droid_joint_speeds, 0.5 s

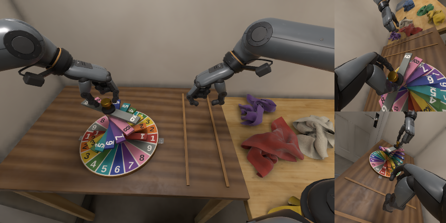R joints 59 102 -47 127 131 -62 -29, 442 -214 191, -14 2 -99, 36 93 -3, 24, tips 17 19 107, 26 74 109, 6 44 75, -13 41 66. L joints 100 82 -84 122 121 -50 -18, 504 96 217, 0 0 -100, -30 96 0, 21, tips 17 -20 123, 26 -72 125, 6 -44 75, -13 -40 66. Torso joints 630. Base. Camera 129 -18 525, 67 -15 -73, -22 -98 0

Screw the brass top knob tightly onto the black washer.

[0.00, -0.01, 0.00, -0.01, 0.00, 0.00, 0.00, 0.75, 0.000, 0.000, 0.000, 0.000, 0.000, 0.000, 0.000, 0.000, 0.000, 0.000, 0.000, 0.000, -0.01, 0.00, 0.00, -0.01, 0.00, 0.00, -0.01, 0.78, 0.000, 0.000, 0.000, 0.000, 0.000, 0.000, 0.000, 0.000, 0.000, 0.000, 0.000, 0.000, 0.000, 0.000, 0.000, 0.000]
